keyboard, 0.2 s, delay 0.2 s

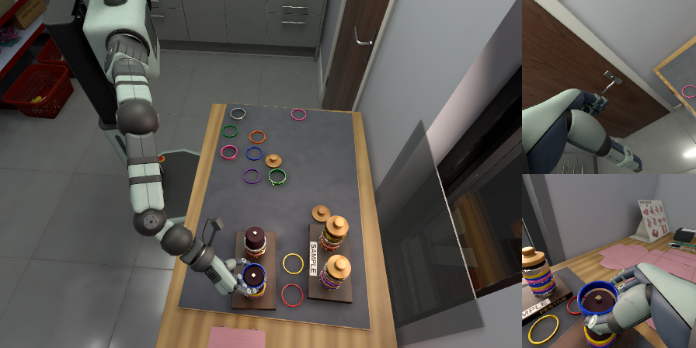R -20 750 207, 71 67 22, 30 -1 -95, 36, tips 13 7 104, 13 73 106, 6 37 53, -9 36 47. L -2 461 1048, 0 100 0, -98 0 -18, 81, tips 13 10 103, 18 -89 104, 3 -89 105, -11 -90 102. Base. Camera 893, 1 83 56, 100 -1 0

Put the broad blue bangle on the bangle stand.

R> d1 f25 x15
